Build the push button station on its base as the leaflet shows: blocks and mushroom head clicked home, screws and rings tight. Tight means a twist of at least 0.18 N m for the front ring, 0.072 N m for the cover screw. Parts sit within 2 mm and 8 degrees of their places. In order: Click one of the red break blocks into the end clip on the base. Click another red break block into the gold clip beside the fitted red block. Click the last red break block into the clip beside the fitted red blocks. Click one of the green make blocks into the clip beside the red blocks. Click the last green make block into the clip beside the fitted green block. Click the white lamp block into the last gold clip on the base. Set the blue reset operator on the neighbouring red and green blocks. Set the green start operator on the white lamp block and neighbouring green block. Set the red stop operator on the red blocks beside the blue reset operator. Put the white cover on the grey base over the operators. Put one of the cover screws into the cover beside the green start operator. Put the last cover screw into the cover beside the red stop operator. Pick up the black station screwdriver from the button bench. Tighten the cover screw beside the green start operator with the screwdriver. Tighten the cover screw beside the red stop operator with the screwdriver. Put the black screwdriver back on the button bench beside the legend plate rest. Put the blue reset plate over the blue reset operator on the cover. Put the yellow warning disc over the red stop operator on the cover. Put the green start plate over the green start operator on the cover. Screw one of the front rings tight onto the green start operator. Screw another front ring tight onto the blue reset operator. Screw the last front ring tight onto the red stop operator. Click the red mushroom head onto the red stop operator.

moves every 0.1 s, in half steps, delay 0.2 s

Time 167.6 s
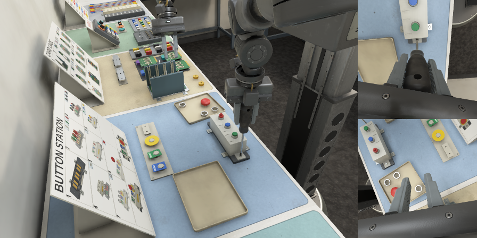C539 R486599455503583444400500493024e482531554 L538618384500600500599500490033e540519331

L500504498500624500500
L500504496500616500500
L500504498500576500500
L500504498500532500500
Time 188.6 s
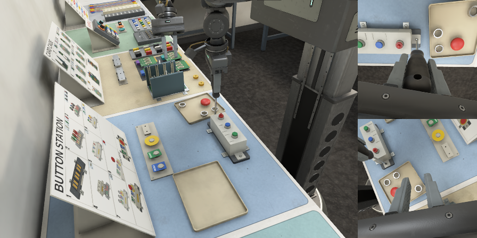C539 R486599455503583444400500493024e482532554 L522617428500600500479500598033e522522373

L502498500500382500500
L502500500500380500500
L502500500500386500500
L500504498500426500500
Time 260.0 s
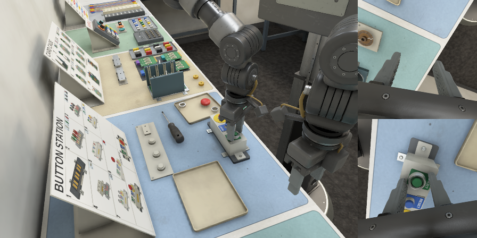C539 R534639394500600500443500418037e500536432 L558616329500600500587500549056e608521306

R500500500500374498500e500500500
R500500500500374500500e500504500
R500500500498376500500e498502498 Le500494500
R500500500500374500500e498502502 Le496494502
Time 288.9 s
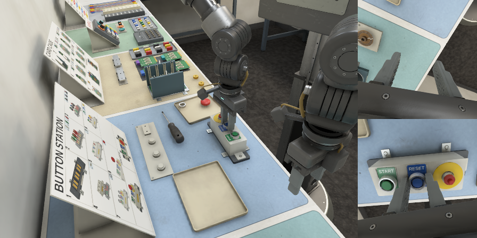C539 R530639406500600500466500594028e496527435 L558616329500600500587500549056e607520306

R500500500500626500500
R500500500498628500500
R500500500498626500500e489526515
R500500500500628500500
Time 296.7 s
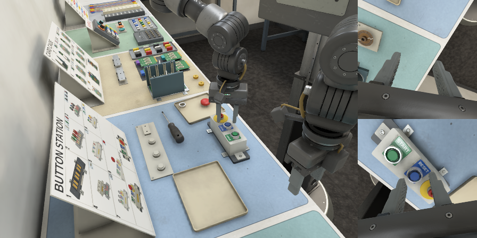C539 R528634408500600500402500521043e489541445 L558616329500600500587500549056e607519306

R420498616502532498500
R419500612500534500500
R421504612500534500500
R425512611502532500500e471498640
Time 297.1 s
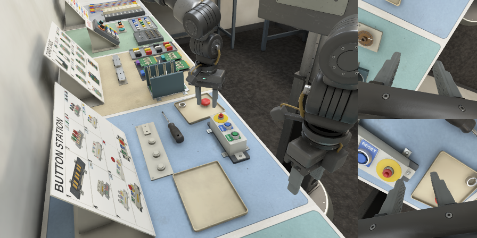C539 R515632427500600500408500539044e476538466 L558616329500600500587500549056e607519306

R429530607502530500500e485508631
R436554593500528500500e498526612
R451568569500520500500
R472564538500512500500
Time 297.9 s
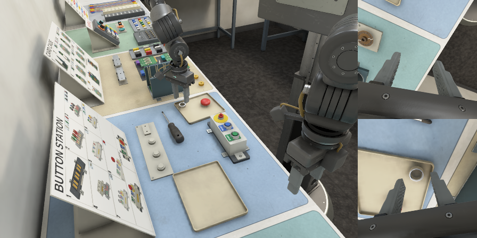C539 R492647459501600500426501567044e470546506 L558616329500600500587500549056e607519306

hold
R504504500511500491470
R508508497523500480500
R512510493534500470500
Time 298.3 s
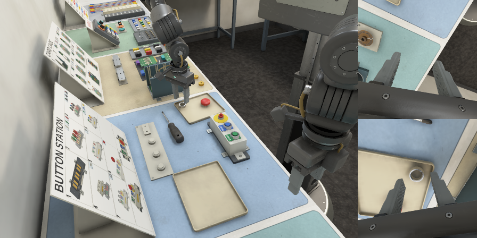C539 R492647459501600500426500567044e470546506 L558616329500600500587500549056e607519306

R514508493540500463500
R514508495540500463500e513510395
R512508497534500468500e517504395
R506506500523500480500e515502425
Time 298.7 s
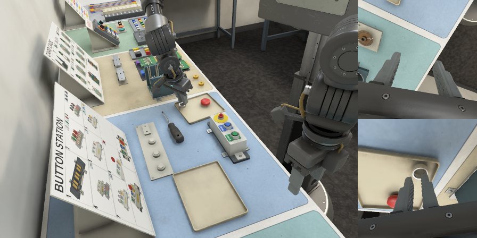C539 R494649458522594524426500567014e471548492 L558616329500600500587500549056e607519306

R504508500
R502510502502500498500
R502510502
R504506496
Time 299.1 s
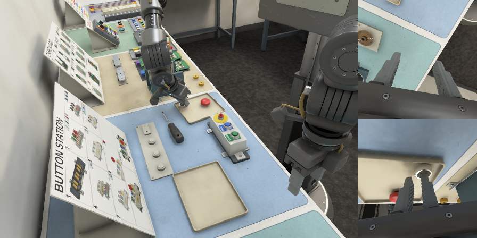C539 R495651457533587537426500567014e474549477 L558616329500600500587500549056e607519306

R509502491
R511500487
R511500489
hold
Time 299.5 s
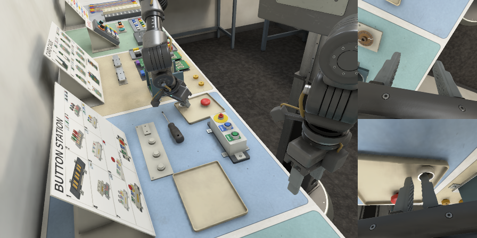C539 R496652457533587537426500567014e474550476 L558616329500600500587500549056e607519306

hold
hold
hold
R500492502
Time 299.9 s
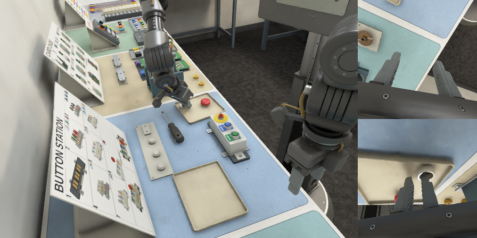C539 R498652455533587537426500567014e475550475 L558616329500600500587500549056e607519306

R498482502500498500523
R496476502496492498500
R498474502492482495500
R498480502477456490500
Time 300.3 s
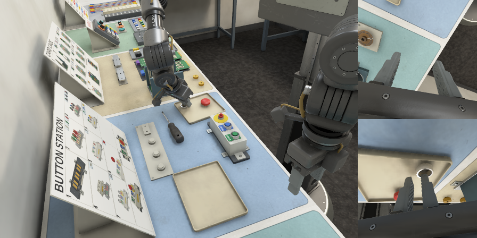C539 R497650456533587537425500566014e474549476 L558616329500600500587500549056e607519306

R496486502465428482500
R496494502459410481500e492464523
R496496502459404481500
R496498500459402483500
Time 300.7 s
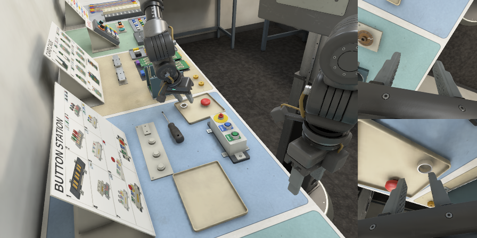C539 R497646456528590532407517533037e472544479 L558616329500600500587500549056e607519306

R496500502461400487500e492490535
R496500502463398488500
R496502502465398492500e495510540
R494502502470398494500
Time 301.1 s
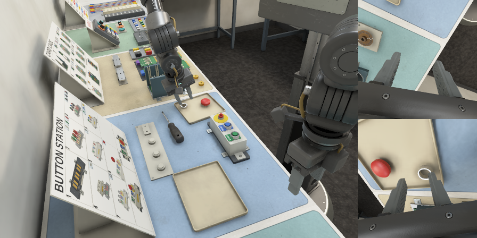C539 R496646456519596522413527459037e471539484 L558616329500600500587500549056e607519306

R496502502472396496500
R496500500474394500500e496498532
R496500502476394502500e499512538
R496502502478398505500
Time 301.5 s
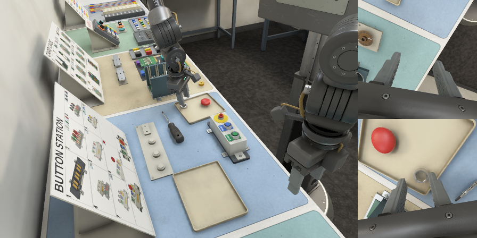C539 R495646457511599512465515407037e470540491 L558616329500600500587500549056e607519306

R494502502482404507500
R496504502488426507500
R498502500492450505500
R500502500496476502500
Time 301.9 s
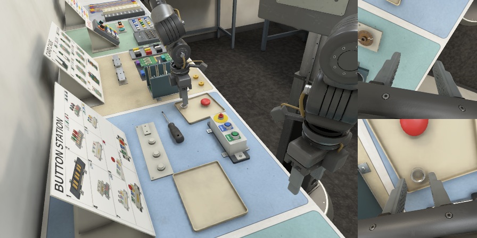C539 R494647457502600502533502406037e469541498 L558615329500600500587500549056e607519306

hold
hold
hold
R500514500
R502528500e501514492
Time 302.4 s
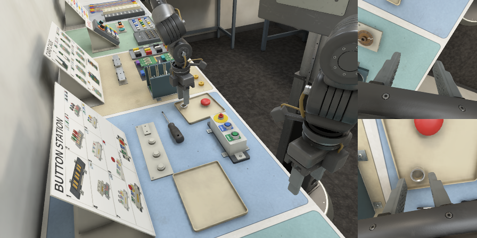C539 R494647457500600500547500412037e469541500 L558616329500600500587500549056e607519306

R502534500e503522492
R500530498e504528502
R500520500
hold
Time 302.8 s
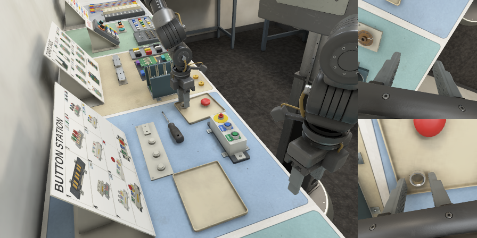C539 R494652457500600500547500412037e470544499 L558616329500600500587500549056e607519306

hold
R502500500500500500483
hold
R500500500
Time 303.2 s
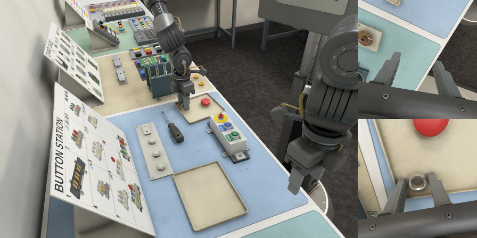C539 R494654457500600500547500412037e470547499 L558616329500600500587500549056e607519306

hold
hold
hold
R500480500500500500490
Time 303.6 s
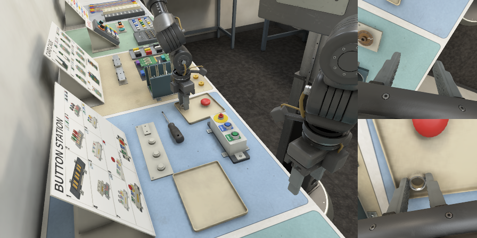C539 R494654457500600500547500412028e470547499 L558616329500600500587500549056e607519306

R502454500500498500500
R504418496500488500500
R509396487500472500500
R522410472500438500500
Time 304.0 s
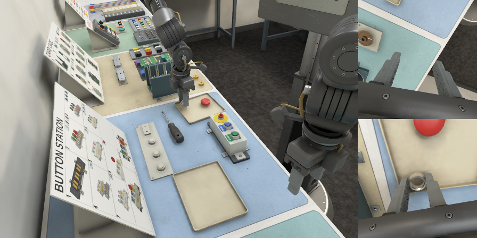C539 R494648457500600500548500412028e470544500 L558616329500600500587500549056e607519306

R535440458500402500500e498450442
R541472449502384500500e505470423
R539488447502380500500e509486423 Le500502500
R541498451500380500500e511496425
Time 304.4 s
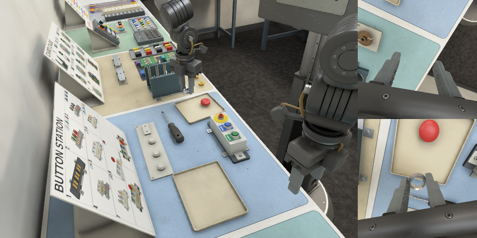C539 R498633452500600500579500438028e469532495 L558616329500600500587500549056e607519306

R541500451498380498500
R541500451500382498500
R541500451500382500500
R541500449500382500500e525494424
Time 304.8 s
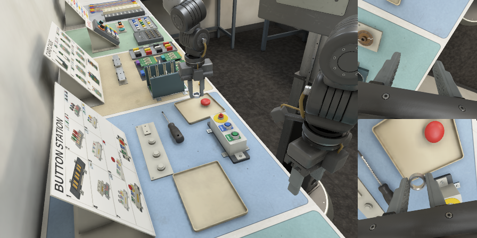C539 R507632441500600500596500529028e471530479 L558616329500600500587500549056e607520306

R541500449500380500500e525490430
R541498449500380500500e529488430
R541500451498380498500
R541500451498384498500
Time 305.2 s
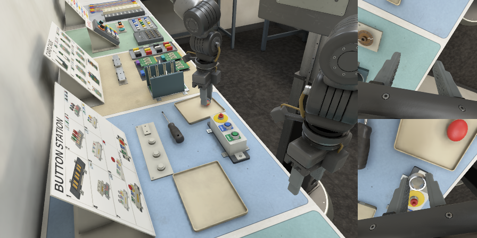C539 R516632430500600500542500591028e476529464 L558616329500600500587500549056e607520306

R537504455500390500500
R531508462500408500500
R522512472500432500500
R513510485500460500500
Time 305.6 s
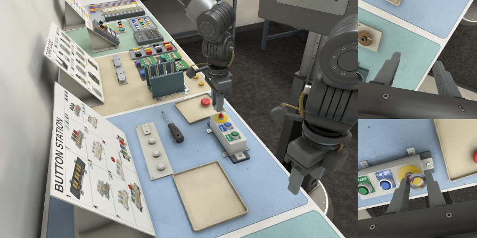C539 R524632421500600500464500593028e483528452 L558616329500600500587500549056e607520306

hold
hold
hold
hold
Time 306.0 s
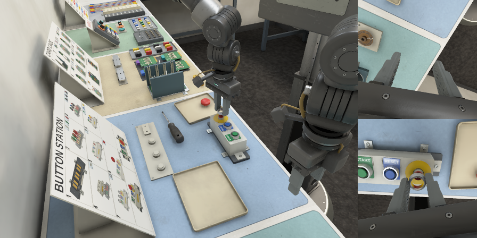C539 R526634418500600500443500582028e486529447 L558616329500600500587500549056e607520306

R500502500
R498506500
R498514502
R498520502
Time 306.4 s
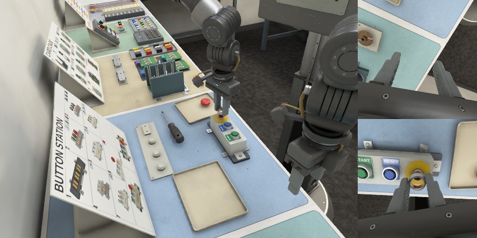C539 R526634418500600500443500582028e486529447 L558616329500600500587500549056e607520306

R498524500
R500522500
R502514500
hold
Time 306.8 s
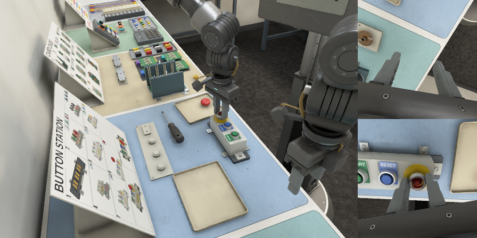C539 R526638418500600500443500582028e486532447 L558616329500600500587500549056e607520306

hold
R500502502500548500500e500502500
R500502502500598500500
R500502500500624500500
R500502500500628500500
